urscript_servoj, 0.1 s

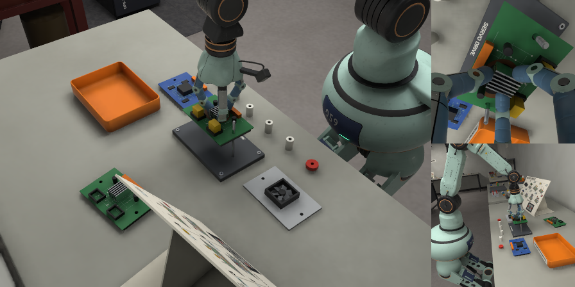R joints 2 9 117 1 44 -10, 391 -16 104, 1 0 -100, 99 12 1, 26, tips 0 -21 145, 18 10 146, -19 10 145. Torso joints 212. Base. Camera 751 629 732, -34 -63 -70, -88 48 0
servoj([0.0405, 0.1539, 2.0400, 0.0092, 0.7600, -0.1714])
rq_move(208)
set_thumb([0.000, -0.021, 0.145])
set_index([0.018, 0.010, 0.146])
set_middle([-0.019, 0.010, 0.145])
set_torso([0.212])
set_base([0.000, 0.000, 0.0000])

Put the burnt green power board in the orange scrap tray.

servoj([0.0410, 0.1023, 2.0037, 0.0084, 0.8505, -0.1703])
rq_move(236)
set_thumb([0.000, -0.011, 0.140])
set_index([0.003, 0.002, 0.138])
set_middle([-0.003, 0.002, 0.137])
